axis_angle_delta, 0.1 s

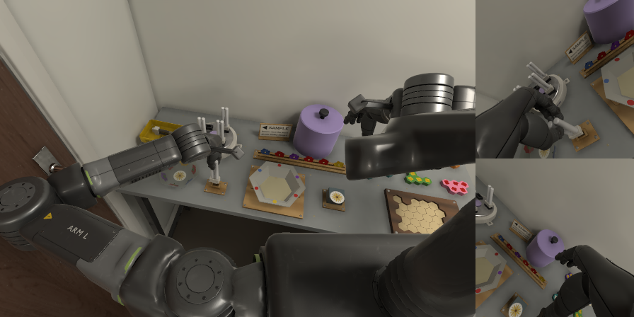R 402 -119 278, 0 0 -100, 100 0 0, 96, tips 15 -12 123, 21 106 124, 4 106 125, -13 107 122, -28 104 102. L 430 242 126, 0 0 -100, -98 20 0, 7, tips 15 -35 124, 24 -56 126, 6 -57 125, -10 -40 59, -21 -40 54. Base. Camera -50 188 741, 63 -2 -78, 0 -100 3

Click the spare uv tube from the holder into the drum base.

right position: 0.0 0.0 0.0; rotation: 1.00 0.08 0.00 0.1
left position: 2.0 0.3 4.2; rotation: 0.48 0.41 -0.78 0.1; gripper: 0.0; thumb: 0.1 -1.4 -0.5; index: -0.2 0.7 -0.2; middle: 0.0 0.5 -0.2; ring: 0.0 -0.1 -0.1; little: 0.0 -0.1 -0.1
base: 0.0 0.0 0.0
